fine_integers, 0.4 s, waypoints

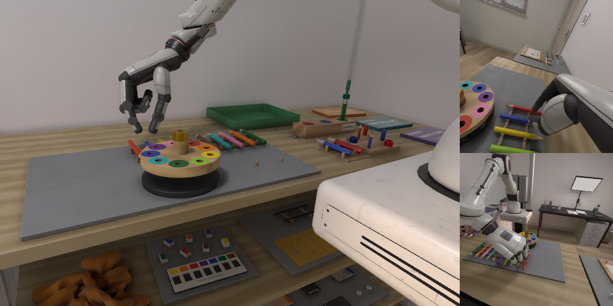R 649 257 72, -28 12 -95, 23 97 6, 2, tips 22 49 177, 23 83 178, 9 62 106, -14 57 94, -30 56 84. Base. Camera -51 464 273, 79 -50 -35, -52 -85 4
64917,25705,7216,-3245,-28255,-1304,174,2151,4942,17684,2255,8315,17814,901,6177,10575,-1395,5676,9391,-3033,5569,8444,0,0,0

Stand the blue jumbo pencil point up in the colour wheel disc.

66072,25688,5952,-489,-28775,-105,158,2149,4941,17709,2193,8354,17833,898,6163,10571,-1410,5723,9446,-2994,5570,8529,-3,3,-1
